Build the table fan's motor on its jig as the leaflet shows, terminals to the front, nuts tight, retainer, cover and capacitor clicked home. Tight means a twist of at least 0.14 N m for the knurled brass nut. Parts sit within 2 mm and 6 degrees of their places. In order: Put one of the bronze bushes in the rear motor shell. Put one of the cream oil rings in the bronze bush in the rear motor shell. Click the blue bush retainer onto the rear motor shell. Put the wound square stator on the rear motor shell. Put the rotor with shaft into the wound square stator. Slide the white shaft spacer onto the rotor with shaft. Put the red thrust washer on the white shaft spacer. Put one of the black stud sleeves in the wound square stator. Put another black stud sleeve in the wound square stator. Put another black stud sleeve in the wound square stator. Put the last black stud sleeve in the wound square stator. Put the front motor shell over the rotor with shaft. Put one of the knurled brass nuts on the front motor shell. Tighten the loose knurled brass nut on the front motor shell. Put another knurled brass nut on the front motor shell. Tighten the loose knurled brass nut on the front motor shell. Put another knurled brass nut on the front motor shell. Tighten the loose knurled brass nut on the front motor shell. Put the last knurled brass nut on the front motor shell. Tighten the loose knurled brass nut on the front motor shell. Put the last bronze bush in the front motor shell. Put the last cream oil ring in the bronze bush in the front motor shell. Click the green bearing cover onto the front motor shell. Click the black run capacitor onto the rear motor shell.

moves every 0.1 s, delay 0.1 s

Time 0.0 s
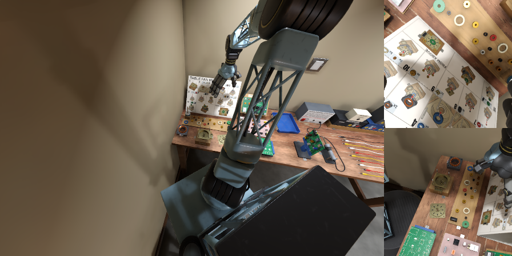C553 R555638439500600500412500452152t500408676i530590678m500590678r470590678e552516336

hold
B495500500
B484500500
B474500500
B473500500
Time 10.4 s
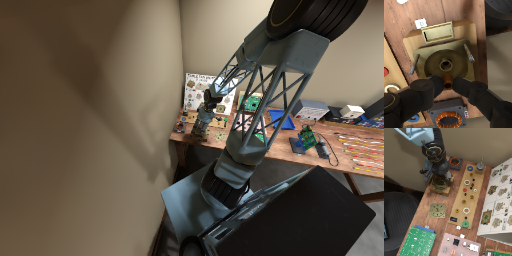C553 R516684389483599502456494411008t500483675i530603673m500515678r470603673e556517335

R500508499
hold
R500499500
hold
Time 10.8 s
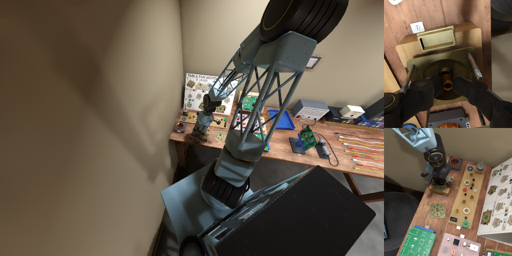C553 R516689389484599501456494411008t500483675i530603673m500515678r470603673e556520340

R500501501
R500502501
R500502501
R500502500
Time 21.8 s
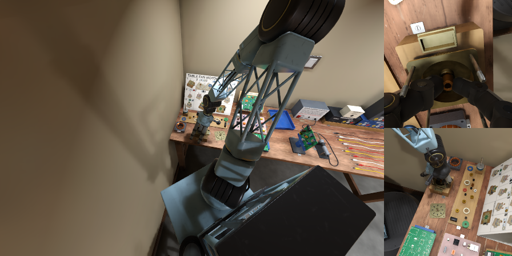C553 R516690389484599501456494411008t500483675i530608671m500514677r470608671e556520342

R500499500
R501499500
R501500500
R500501500
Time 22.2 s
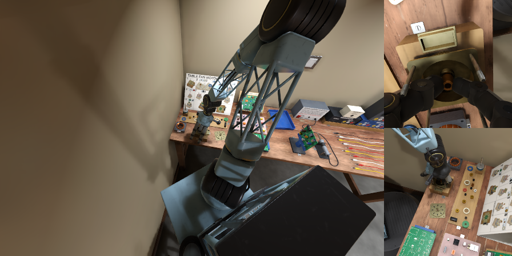C553 R516690389484599501456494411008t500483675i530608671m500514677r470608671e556520341

R500502500
hold
R500502500
hold
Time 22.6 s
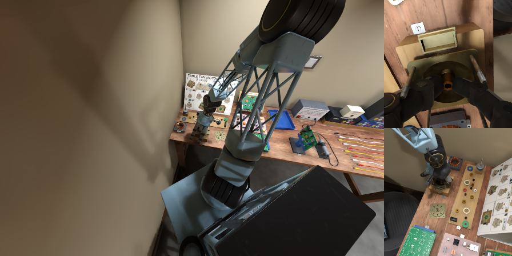C553 R516690390484599501456494411008t500483675i530608671m500514677r470608671e556520342

hold
hold
hold
R500501499
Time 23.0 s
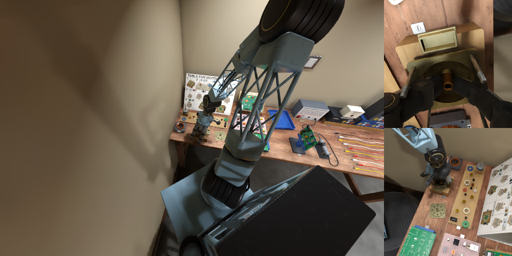C553 R516690390484599501456494411008t500483675i530608671m500514677r470608671e556520342

R500500499
hold
hold
hold
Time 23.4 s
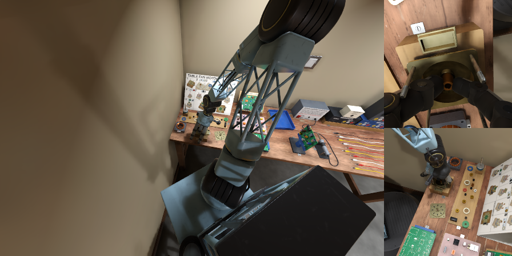C553 R516690389484599501456494411008t500483675i530608671m500514677r470608671e556520342

hold
R500499500
Re496498499
R499499500
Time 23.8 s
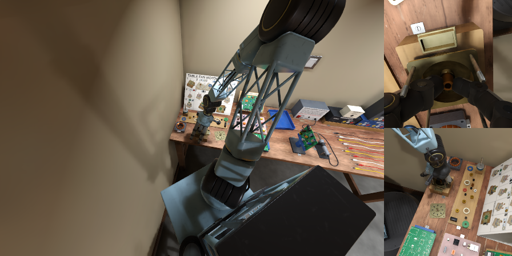C553 R516690389484599501456494411008t500483675i530608671m500514677r470608671e556520342

R499498500
hold
R500499500
hold
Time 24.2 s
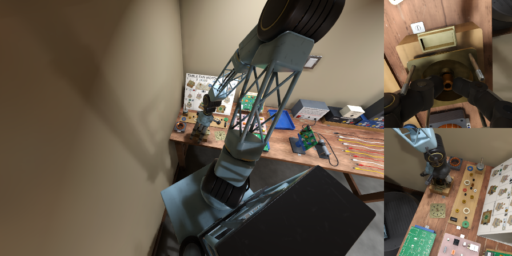C553 R516690389484599501456494411008t500483675i530608671m500514677r470608671e555520341

hold
hold
R501501501
hold
R500501500
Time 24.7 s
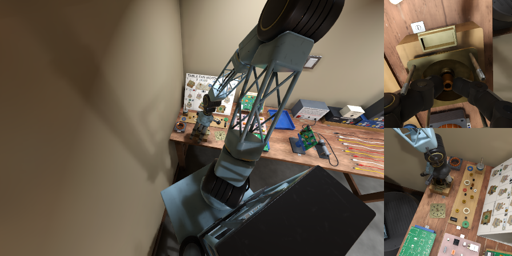C553 R516690390484599501456494411008t500483675i530608671m500514677r470608671e555520341

hold
hold
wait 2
R500501500
hold
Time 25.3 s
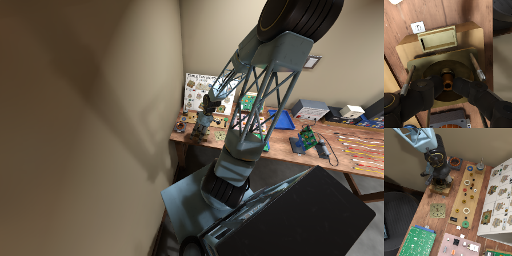C553 R516690390484599501456494411008t500483675i530608671m500514677r470608671e555520342

hold
R500501500
R500502500
hold
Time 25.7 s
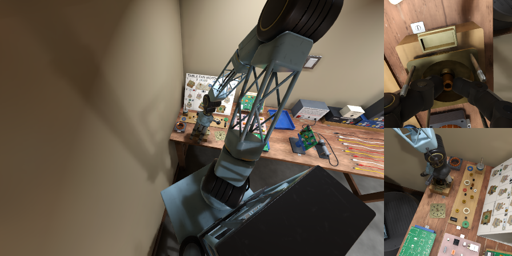C553 R516690390484599501456494411008t500483675i530608671m500514677r470608671e555520342

hold
R500502500
hold
hold
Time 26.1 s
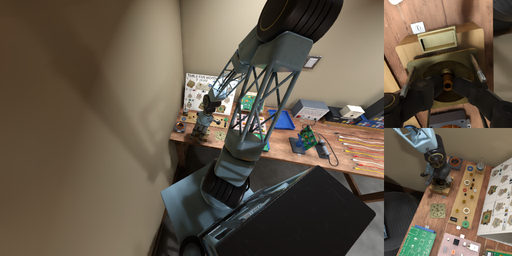C553 R516690390484599501456494411008t500483675i530608671m500514677r470608671e555520342

R500501500
R500500500
R500499500
hold
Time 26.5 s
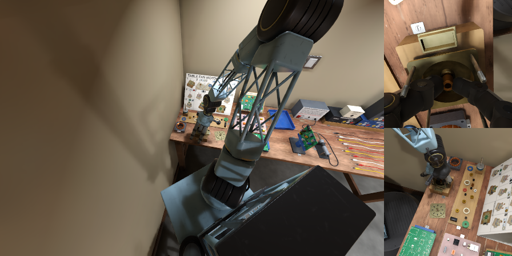C553 R516690390484599501456494411008t500483675i530608671m500514677r470608671e555520342

hold
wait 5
R501501500
hold
R500501500
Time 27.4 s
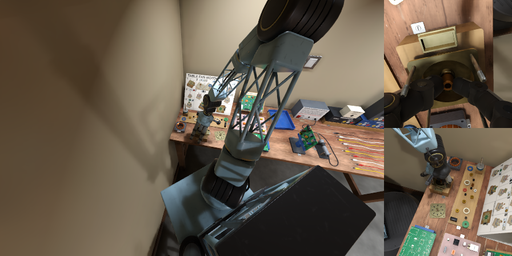C553 R516690390484599501456494411008t500483675i530608671m500514677r470608671e555520342

hold
R500501500
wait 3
R500503500
R500505500
R500506499
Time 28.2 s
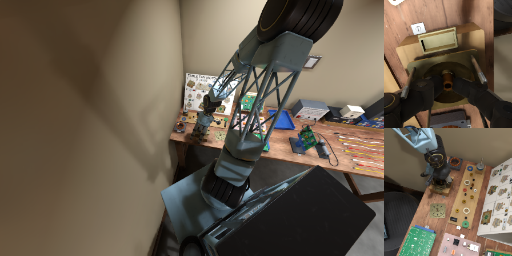C553 R516691390484599501456494411008t500483675i530608671m500514677r470608671e555520342

R500507499
R500507500
R500508500
R500508500t500521490m500468484
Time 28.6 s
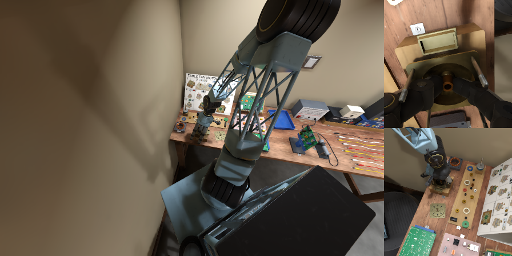C553 R516692390484599502456494411008t500483675i530608671m500514677r470608671e555521344

hold
hold
R500503500t500511496m500483494
R500499500t500500501m500499500
R500497500t500499500m500500499
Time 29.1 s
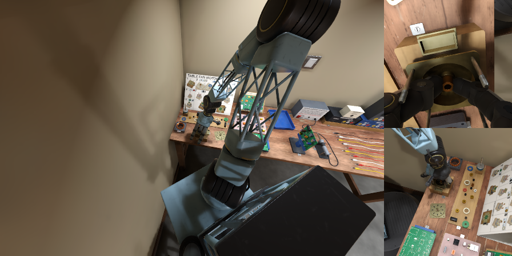C553 R516691390484599501456494411008t500483675i530608671m500514677r470608671e556521343

R500495500500500499500m500500499
R498491499497500494500t500500499e484494497
R497489499493501488500t500500499e474494501
R497491500494501488500e478497503
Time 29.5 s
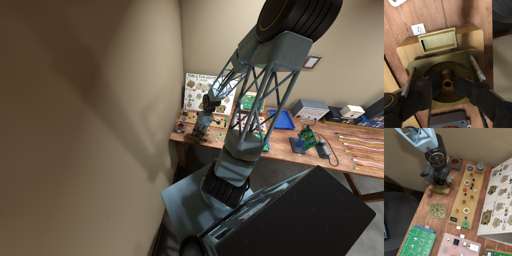C553 R516689389487599500456494411012t500481676i530608671m500516677r470608671e553519342

hold
Rt500499500i500508494m500501501r500508494
Ri500507495m500502501r500507495
Rt500498501i500513490m500503502r500513490
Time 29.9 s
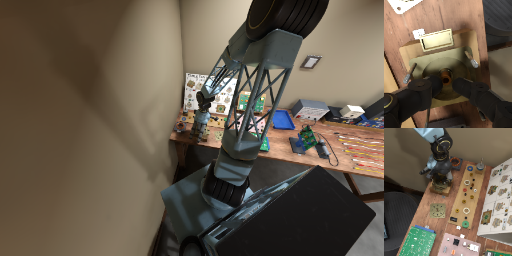C553 R516687389497600494454494411012t500481675i530609670m500516676r470609670e548519342

Rm500502501
Rt500501501i500511491m500499501r500511491
Rt500504500m500495500
Rt500505500
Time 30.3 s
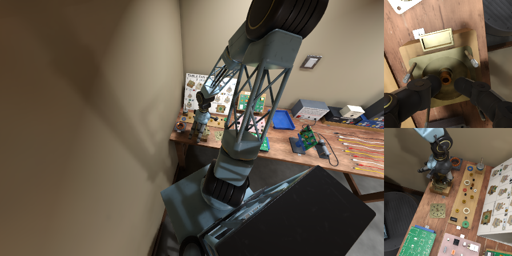C553 R516687389497600494454494411015t500479676i530621660m500518678r470621660e548519342

Rt500505500m500495500
Rt500505500m500495500
Rt500505500m500495500
Rt500505500m500495500
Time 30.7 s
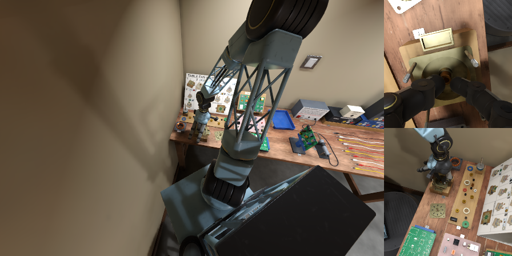C553 R516687389497600494454494411004t500485676i530623658m500512678r470623658e548519342

Rt500505500m500496500
Rt500504498i500501499m500493497r500501499
R500501500t500511495i500497503m500483492r500497503
R500503500t500505498i500490508m500492497r500490508
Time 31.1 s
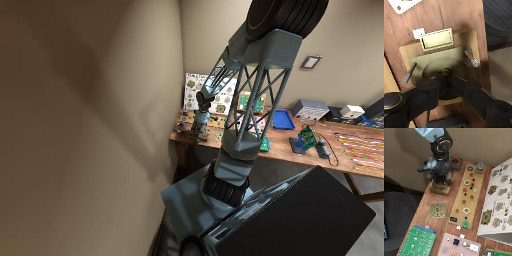C553 R516687389497600494454494411000t500489676i530623658m500508678r470623658e548519342

R500504500t500503499i500491507m500495498r500491507
R500506500t500502499i500495504r500495504
R500508499t500507497i500497502m500487494r500497502
R500510499t500516493i500497502m500475487r500497502
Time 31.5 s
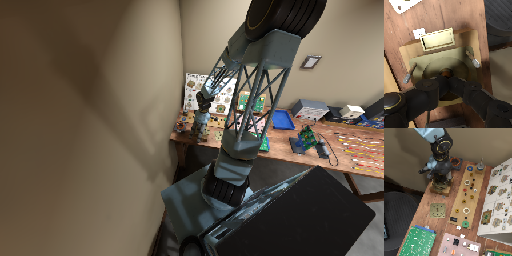C553 R516688390497600495454494411000t500489675i530615665m500508678r470615665e547519343

R500511499t500522489i500495503m500466481r500495503
R500512499i500493505r500493505
R500513499i500492505r500492505
R500514499i500492505r500492505
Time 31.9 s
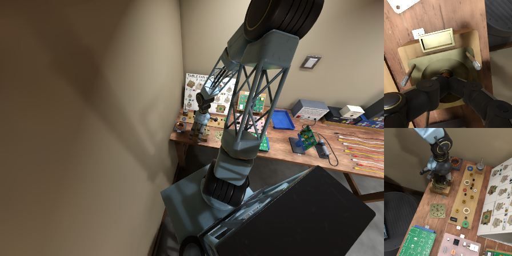C553 R515689390497600495454494411000t500491674i530609669m500508677r470609669e547520345

Ri500495503r500495503
R500512500i500496502r500496502
R500507499
R500503499
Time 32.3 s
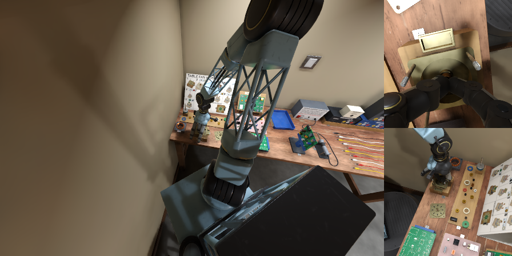C553 R516689390497600495454494411000t500491674i530601674m500508677r470601674e547520345

R500502499i500497501r500497501
Ri500497501r500497501
Ri500497501r500497501
Ri500496501r500496501
R500502500t500520490i500498501m500468481r500498501
R500501500t500510494i500509496m500481489r500509496
R500500500t500496499i500520489m500501497r500520489
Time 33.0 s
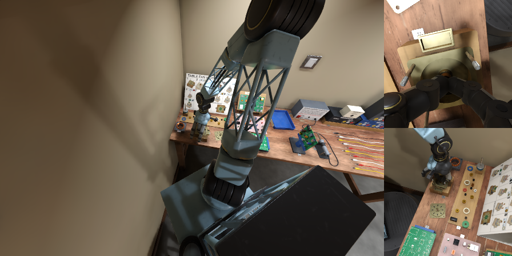C553 R516689389497600495454494411000t500490675i530596676m500507677r470596676e547519344

R500498500t500487501i500517490m500513500r500517490
R500495501i500516489m500513501r500516489
R500491501i500514489r500514489
R500491500
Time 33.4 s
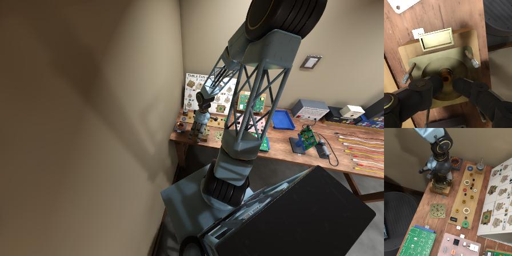C553 R515687389497600494454494411014t500480675i530617663m500518677r470617663e548519343

R500495499
hold
hold
R500483500
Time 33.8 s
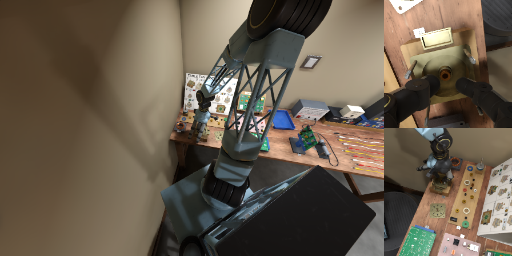C553 R516685389497600494454494411019t500478676i530625657m500520678r470625657e548518341

R501466501
R507457507
R512462513500502500500
R514478515500512500500
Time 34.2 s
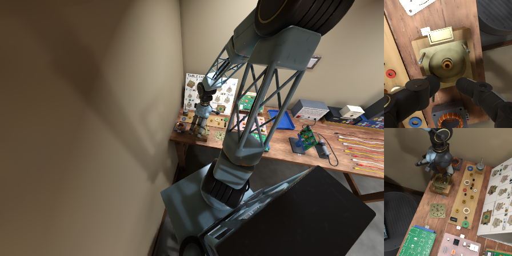C553 R517672391497600495454494411019t500478676i530625657m500520678r470625657e548513331

R513494514500523499500
R515506516500529499500
R519510520500530499500
R523512522500530498500
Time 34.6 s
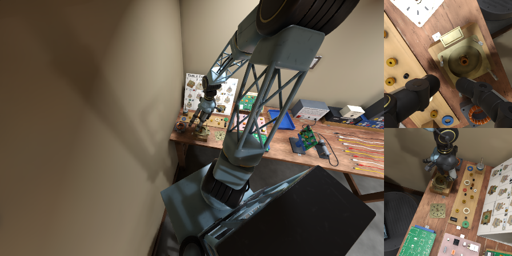C553 R524670398497600496427495432019t500477676i530625657m500520678r470625657e547512329

R523513525500530498500
R523514526501530498500
R524513525501530498500
R523512524501529498500
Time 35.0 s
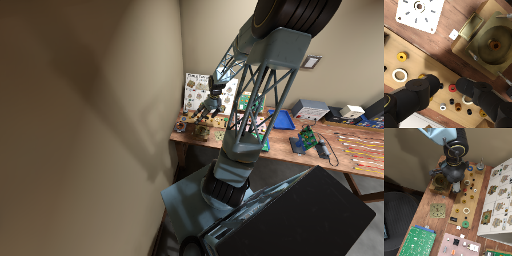C553 R533676408497600497405497470019t500477676i530625657m500520678r470625657e549516337

R523513524501529499500
R523513525501530499500
R523512524501530498500
R517510519501529498500
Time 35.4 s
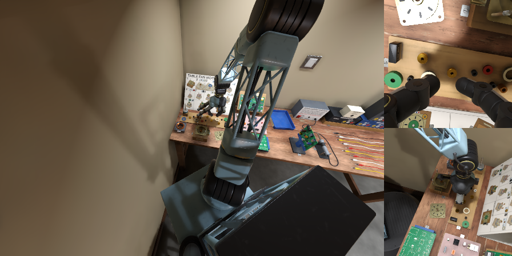C553 R543681419498600498401498513019t500477676i530625657m500520678r470625657e549521346

R512509514501527498500
R512516513501519499500
R513526514501509499500
R511529510
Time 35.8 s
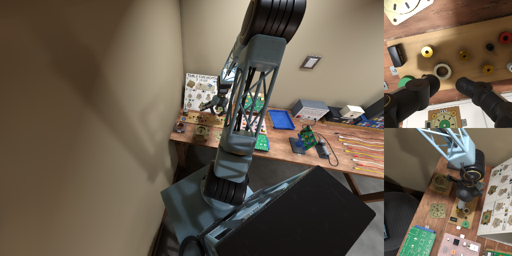C553 R549687425500600499411500545019t500477676i530625657m500520678r470625657e548526353

R504524504
R500513500
hold
hold
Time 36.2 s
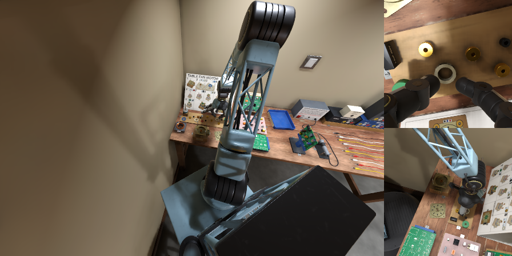C553 R551696427500600500411500546019t500477676i530625657m500520678r470625657e549532360

hold
hold
R500506500
R500511500
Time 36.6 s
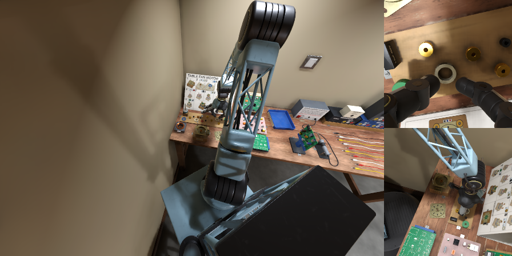C553 R551695427500600500411500546019t500477676i530625657m500520678r470625657e549532360

R500513500
R500510500
R500505500
hold
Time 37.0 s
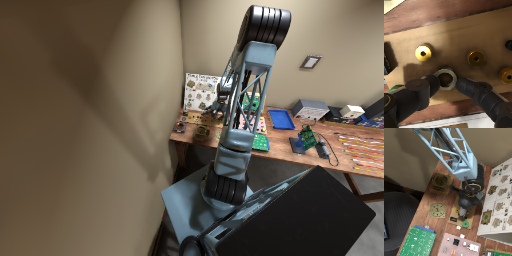C553 R551700427500600500411500546019t500477676i530625657m500520678r470625657e549534363

R500500500
hold
Rt500501500m500499500
Rt500505500m500496500
hold
Rt500505500m500496500
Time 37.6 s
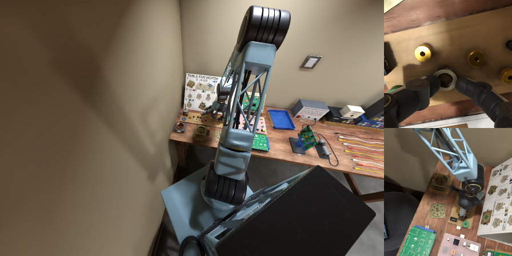C553 R551700427500600500411500546017t500478676i530625657m500519678r470625657e549534364

Rt500505500m500496500
Rt500505500m500496500
Rt500501499m500498499
Rt500503498i500497502m500493497r500497502
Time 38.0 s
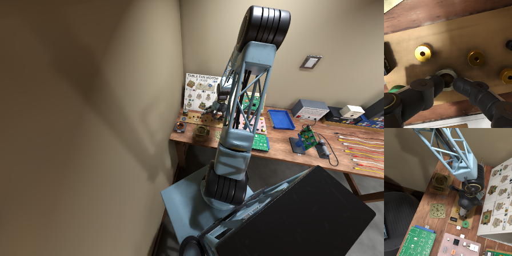C553 R551700427500600500411500546010t500483676i530625657m500517678r470625657e549534364

R500497500t500505497i500492507m500491496r500492507
R500481500t500505498
R499463498i500492506r500492506
R492453492i500492506r500492506
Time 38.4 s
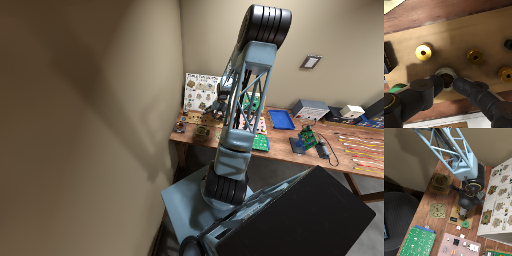C553 R551698427500600500411500546010t500482676i530619662m500516678r470619662e549533361

R484453484i500492506r500492506
R474463474i500492505r500492505
R466474466i500493505r500493505
R462481461
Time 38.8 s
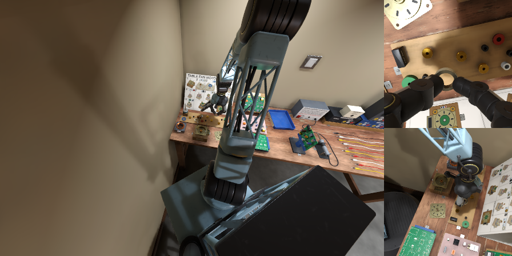C553 R545679421500600501411500546010t500482676i530610669m500516678r470610669e544521347

R462482461i500496502r500496502
R462482461i500501499r500501499
R461484461
R462491461i500498501r500498501
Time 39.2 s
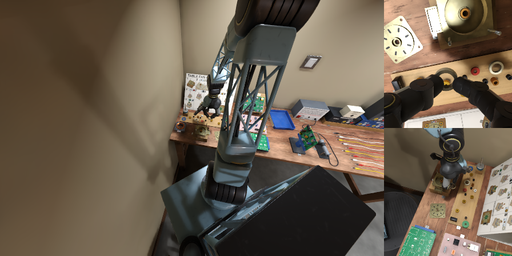C553 R529671405500600501411500546010t500482676i530604672m500516678r470604672e535512332

R465502464
R477522477
R489539490i500497502r500497502
R498541499
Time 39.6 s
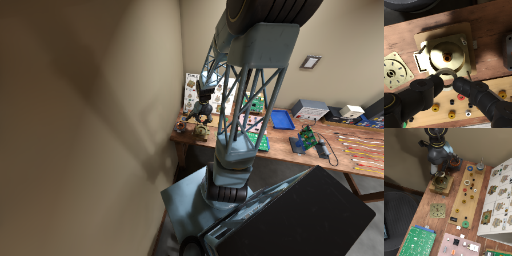C553 R516672391501600501411500546010t500482676i530603673m500516678r470603673e529509325

R500531500
R500515499i500500499r500500499
R500505499
Ri500500499r500500499
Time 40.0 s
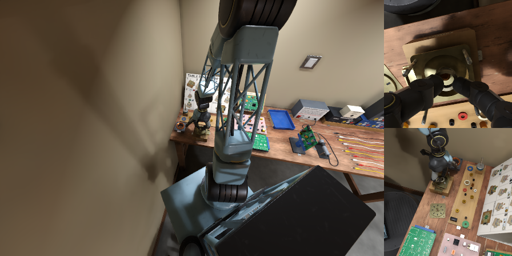C553 R515685390500600499411500546010t500482676i530601674m500516678r470601674e529514337

Ri500496502r500496502
Ri500494503r500494503
R501502500
R501504499
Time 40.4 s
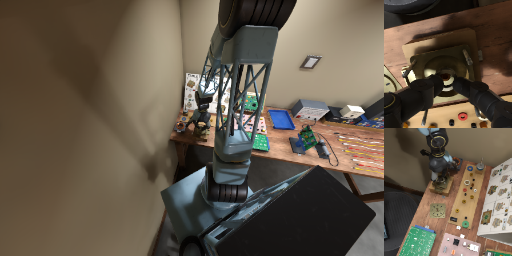C553 R515685390500600500411500546010t500482676i530598675m500516678r470598675e529514337

R501506499
R500505500
R500504500
R500504500
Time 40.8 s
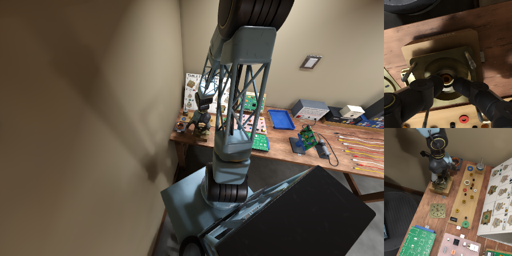C553 R515687390500600500411500546010t500482676i530595676m500516678r470595676e528515339

R500504500
R500504500
R500503500
R500502500
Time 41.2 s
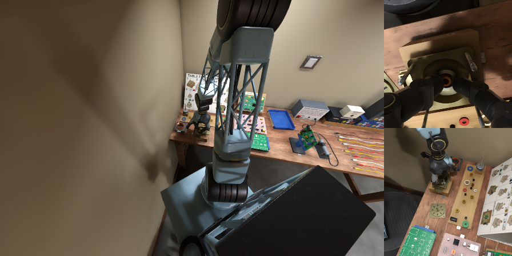C553 R515689390500600500411500546010t500482676i530595676m500516678r470595676e528516341

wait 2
Ri500499500r500499500
Rt500504498i500505497m500494497r500505497
Rt500499499i500517491m500499499r500517491
Rt500496500i500522487m500504500r500522487
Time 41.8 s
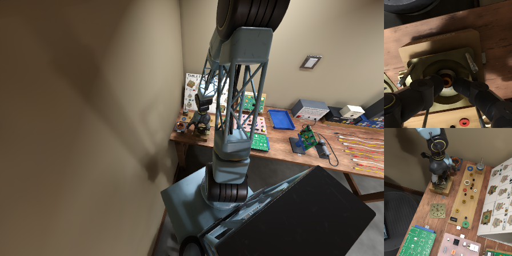C553 R515689390500600500411500546010t500482676i530595676m500516678r470595676e528516341

Rt500495500i500520487m500505500r500520487
Rt500495501i500514489m500505501r500514489
R500499500i500510492r500510492
R500486500t500499500m500501500
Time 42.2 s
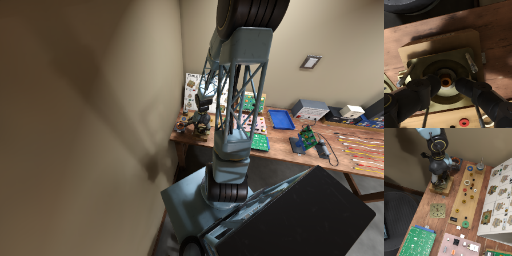C553 R515690390500600500411500546018t500478676i530619662m500520678r470619662e528516341

R500469500
R500455500
R498452501500502500500
R493466503498511501500
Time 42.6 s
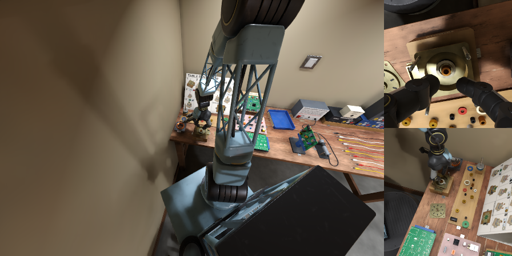C553 R515678390500600500411500546020t500477676i530625657m500521678r470625657e529511330

R488486505497522502500
R484504510496528503500
R482513511496530504500
R482516511497530504500
